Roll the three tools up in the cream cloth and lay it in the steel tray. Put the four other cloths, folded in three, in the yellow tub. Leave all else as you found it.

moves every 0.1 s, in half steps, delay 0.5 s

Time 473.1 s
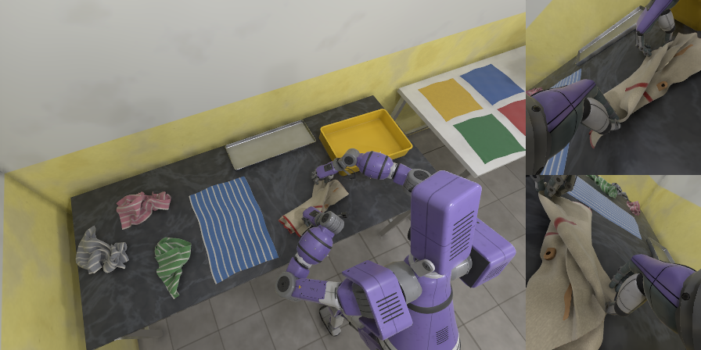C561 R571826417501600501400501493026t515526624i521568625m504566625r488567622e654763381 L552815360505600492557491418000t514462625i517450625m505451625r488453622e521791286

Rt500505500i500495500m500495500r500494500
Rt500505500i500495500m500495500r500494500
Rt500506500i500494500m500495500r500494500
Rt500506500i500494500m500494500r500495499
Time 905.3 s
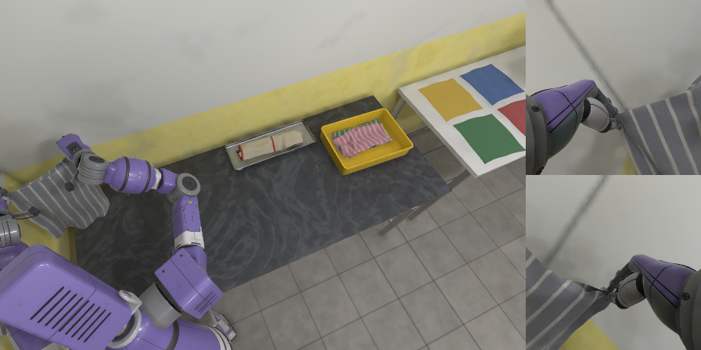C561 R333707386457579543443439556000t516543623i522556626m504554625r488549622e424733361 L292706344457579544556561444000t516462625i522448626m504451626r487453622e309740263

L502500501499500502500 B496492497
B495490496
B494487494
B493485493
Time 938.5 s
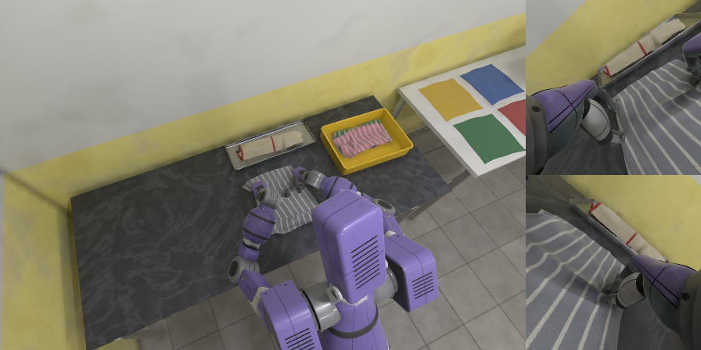C561 R538826416499600500456499590000t515539625i521551626m505550625r488547622e613774353 L494808390498600503543503410046t515484624i521423625m504422625r488422622e477783300

R508504503t504532485i498479490 L505502504
R514500507t504530486i498480491m500492496 L511502506
R524496511499500497500t504529487 L516500508
R529494515t504528487i498481491 L518498509500502500500
R531494515t504528488i498481492 L521500507
R534496517t503527488 L523502508
R536500517i498482492m500493496 L524504509
R536500517 L522504510e509496512
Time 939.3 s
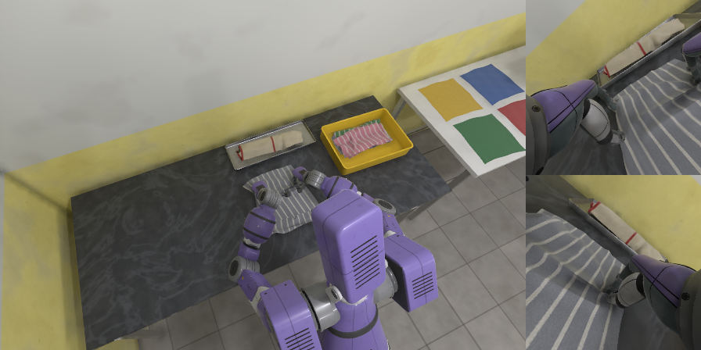C561 R540826417500600500456500590000t514540625i521552626m504550625r488547622e615773353 L495808391498600503543503410046t515484624i521423625m504422625r488422622e478783301

R534500517 L518506509
R528500512t504526489m501493497 L514504507
R522500510 L513502505
R515502505 L508502503
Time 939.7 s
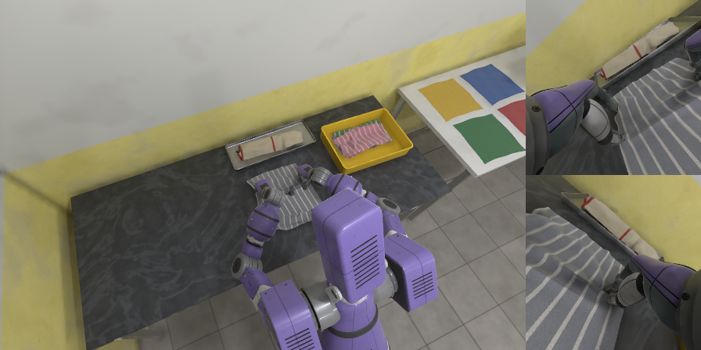C561 R547825420500600500456500590000t515540625i521551626m504550625r488547622e619772353 L500808393499600503542503409046t515484624i521423625m504422625r488422622e481782303

R508502503 L504502501
L502502501
hold
hold
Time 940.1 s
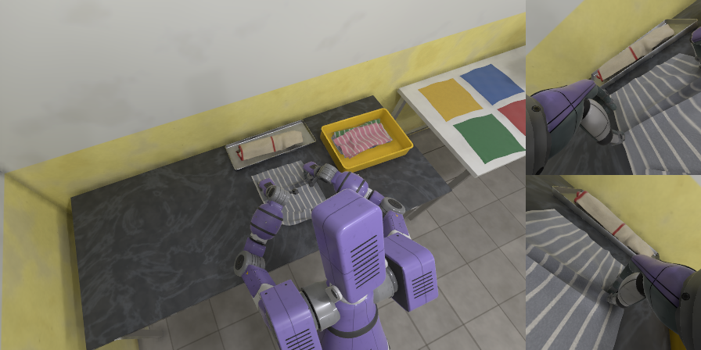C561 R554825423500600500456500590000t513540625i519552626m503550625r488547622e623771353 L504809394498600503542503409046t515484624i521423625m504422625r488422622e483782305

L499518508499502497500
L496538516497502497500
L496552518496504499500
L498558518496506499500
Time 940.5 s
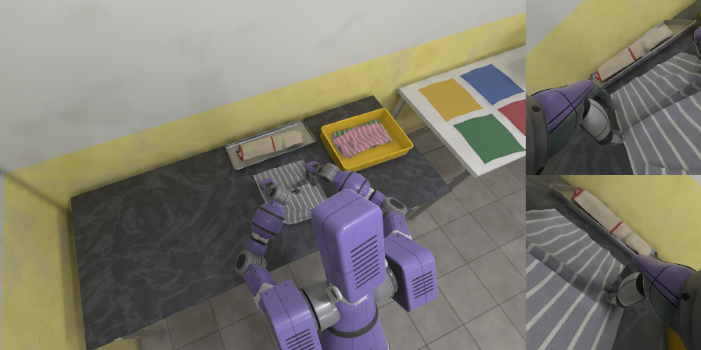C561 R555825424500600500456500590000t513540625i519552626m503550625r488547622e623771353 L504809395498600503542504409046t515484624i521423625m504422625r488422622e483782305

L499552515
L499538508501504498500
L499520504
hold
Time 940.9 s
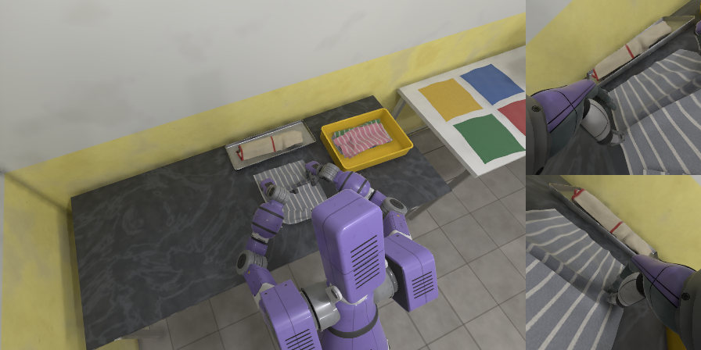C561 R555825424500600500456500590000t513540625i519552626m503550625r488547622e623771353 L504816397500600501540501409046t515484624i521423625m504422625r488422622e485782306

hold
hold
L500504500
L500510500
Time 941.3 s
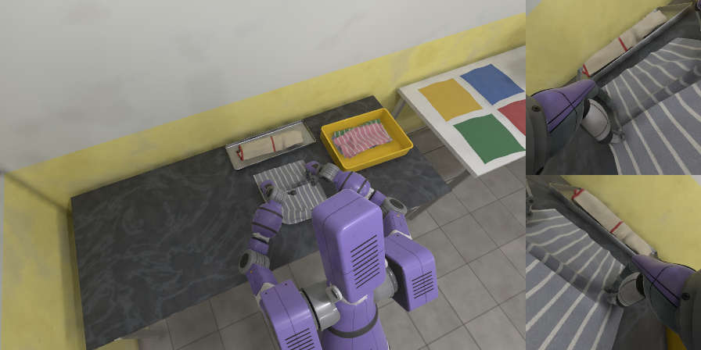C561 R555825424500600500456500590000t513540625i519552626m503550625r488547622e623771353 L504825399501600500538500407046t515484624i521423625m504422625r488422622e486783306

L500516500
L500516500
L500514500
L501514498m500500501
hold
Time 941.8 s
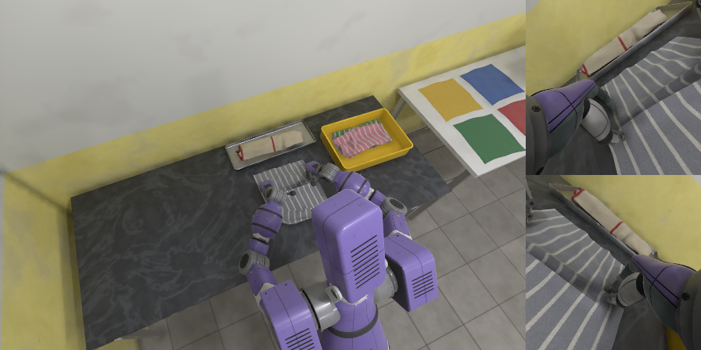C561 R555825424500600500456500590000t513540625i519552626m503550625r488547622e623771353 L504825399501600500537500407046t515484624i521423625m504422625r488422622e487783305

L499512497
Li500499500
hold
Lt501499501m501499501
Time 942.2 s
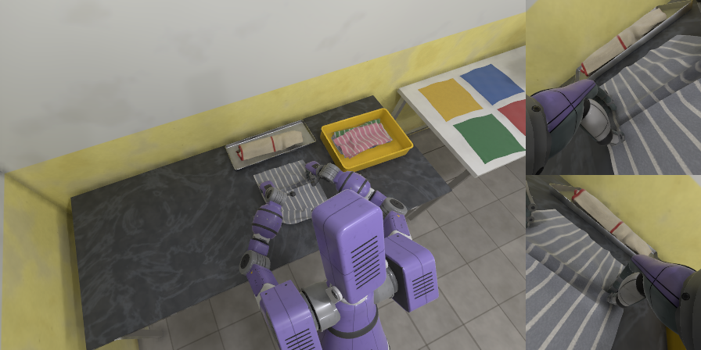C561 R555825423500600500456500590000t513540625i519552626m503550625r488547622e623771353 L504826400501600501537501407046t515484624i521423625m504423625r488422622e487783305

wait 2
L501510498t500495500i500505500m500505500r500505500
hold
Lt500495500i500505500m500505500r500505500
L499508497t501494500i500505500m500505500r500506500
Li500505500m500504500r500506500
Lt501494499i500505500m500504500r500506500
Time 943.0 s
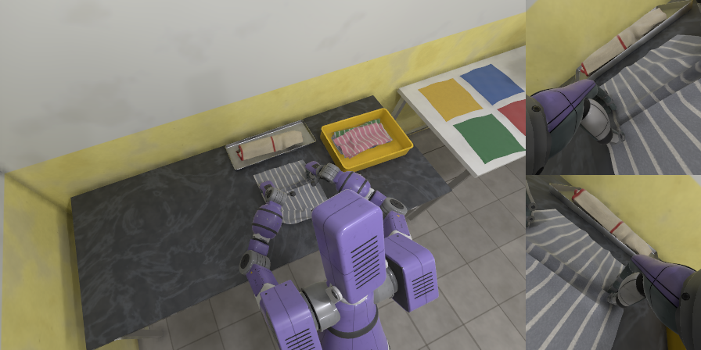C561 R555825423500600500456500590000t513540625i519552626m503550625r488547622e623771353 L504826399501600501538500407045t515483625i521424625m504424625r488424622e487783305

Lt501494499i500505500m500504500r500506500
Lt500494500i500505500m500504500r500506500
Li500505500m500504500r500506500
L499510497t500496500i500505500m500504500r500506500
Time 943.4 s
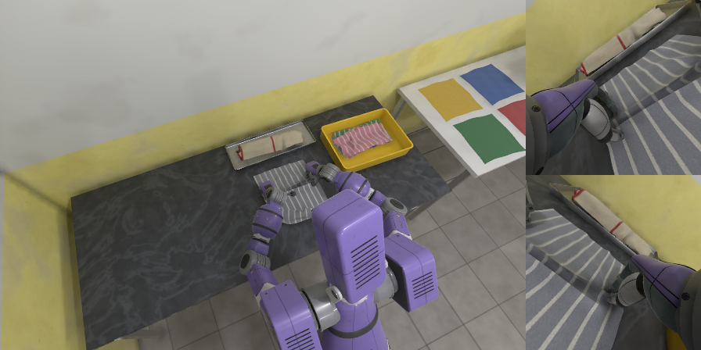C561 R555825423500600500456500590000t513540625i519552626m503550625r488547622e623771353 L504826399501600500537500407034t514480625i521431625m504430625r488431622e487784305

Lt500495500i500505500m500504500r500506500
Lt500494500i500505500m500504500r500506500
L498508499t500494500i500505500m500504500r500506500
Lt500494500i500505500m500504500r500506499
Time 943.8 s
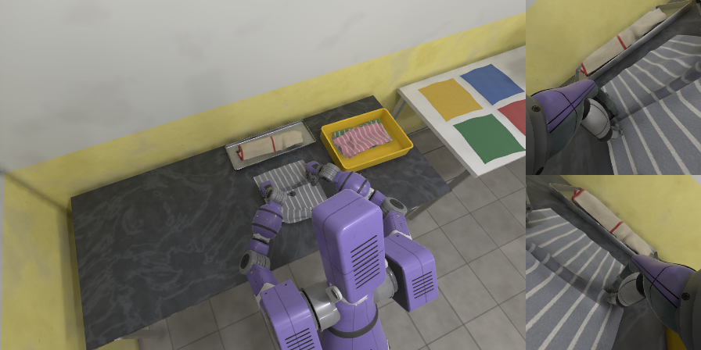C561 R555825423500600500456500590000t513540625i519552626m503550625r488547622e623771353 L504826399501600501537500407023t515474625i521436625m504435625r488439622e487784305

R499500502 Lt500494500i500506500m500504501r500506499
Lt501493500i500506500m500504501r500505500
Lt501492499i500507499m500505500
Lt501495499i500507498m500506499
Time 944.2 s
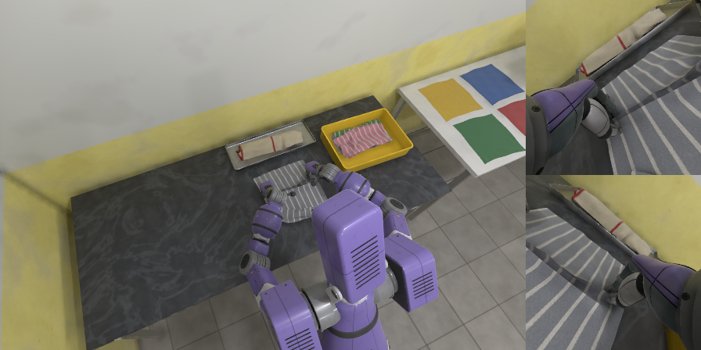C561 R555825423500600500456500590000t513540625i519552626m503550625r488547622e623771353 L504826399501600501537500407013t515469625i521442626m504440625r488446622e487784305

Lt501496499m500506499
Lm500506500
Li499502500m500506500
Lt501483495i499508497m500503498
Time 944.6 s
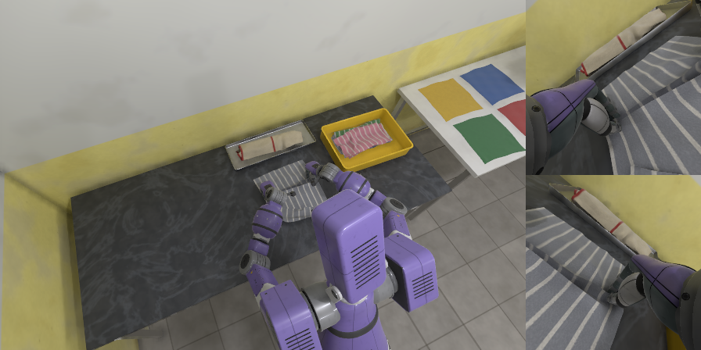C561 R555825424500600500456500590000t513540625i519552626m503550625r488547622e623771353 L504826399501600501537500407006t514467626i521447626m504445626r488453622e487783305

Lt503471490i498515494m500505496
Lt505462483i498519491m501508494
Lt505463483
Li499520491
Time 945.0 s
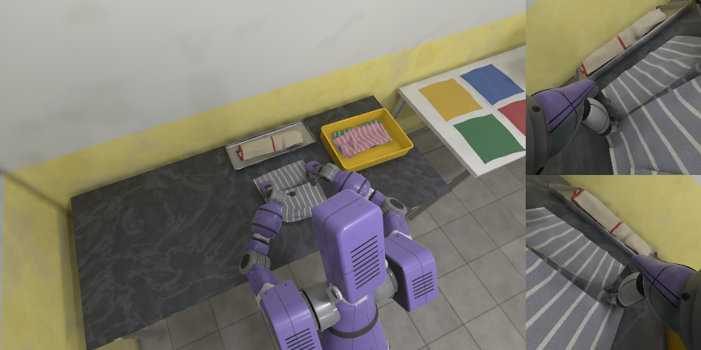C561 R555825424500600500456500590000t513540625i519552626m503550625r488547622e623771353 L504826400501600501537500407003t515467626i521449626m504450626r488453622e487783305

hold
L499508497
hold
hold
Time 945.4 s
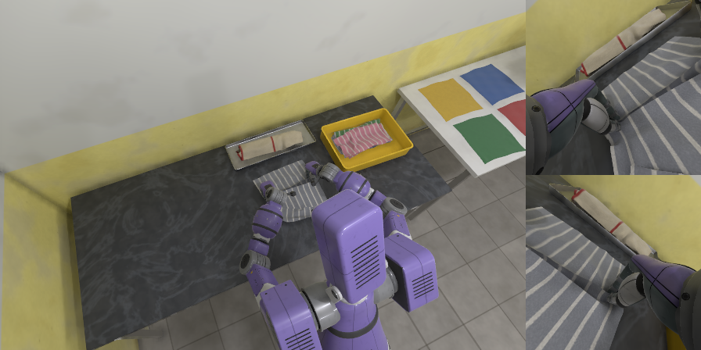C561 R555825424500600500456500590000t513540625i519552626m503550625r488547622e623771353 L504826399501600501537500407000t514464625i521450626m505450625r488453622e487783305

hold
L496510499
hold
hold
L499510497
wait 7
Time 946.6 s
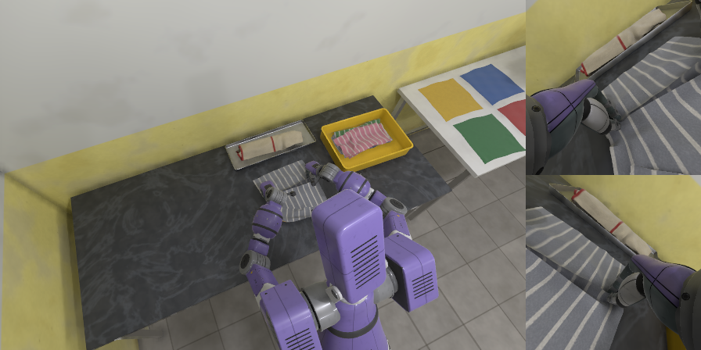C561 R555825424500600500456500590000t513540625i519552626m503550625r488547622e623771353 L504826399501600501537500407000t514463625i522450626m506450625r488453622e487784305

hold
R500486500502500501500 L499492497499500502500t504468486i497518492m499508496
R500470500504500501500 L499474497501500503500t504469486
R502452501506500502500 L498450499505498504500t504470487i497517492
R501440498507500505500 L501434498507500505500
R501430496507500505500e524476504 L501424498507500505500t503471488i497516493
R500424494509502505500e523474506 L501418498509500505500t503472488
R500418494511502504500 L501412496511500506500m501507497
R500420489511502504500 L500418494511500506500
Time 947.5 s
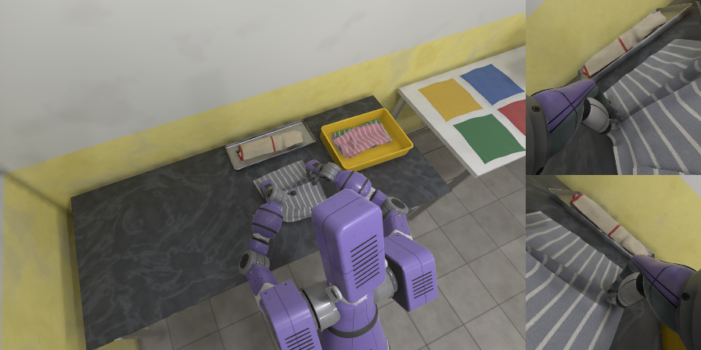C561 R555819424499600502456498590000t513540625i519552626m503550625r488547622e625769353 L504821399499600502538502408000t515463625i522450625m504451625r488453622e486783305

R500416487511504506500 L498416493511500506500
R501416485511504506500 L496416492511500504500e483478511
R499418485511504506500 L499420491511500504500e483476513
R499416485511504506500 L499418491511500506500e478466515
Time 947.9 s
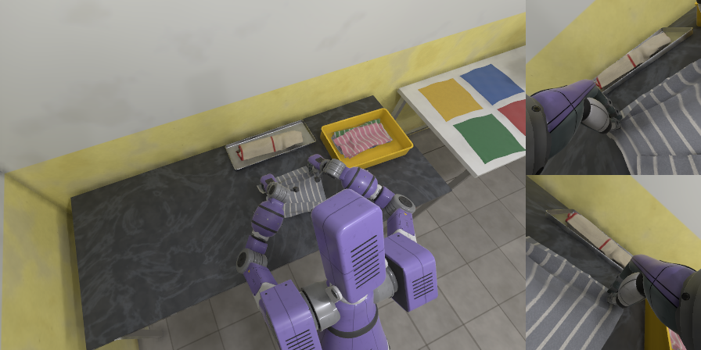C561 R555803423496599510457490590000t513540625i519552626m503550625r488547622e630765354 L504803399496599509538510408000t516462625i524450625m504451625r488453622e483780307

R499418485509504503500 L496420492509500505500e471458517
R498418487509504503500 L496418492509500503500e477460517
R498416487511504504500 L498418493511502504500e485466518
R498416487511502506500 L498416493511502504500
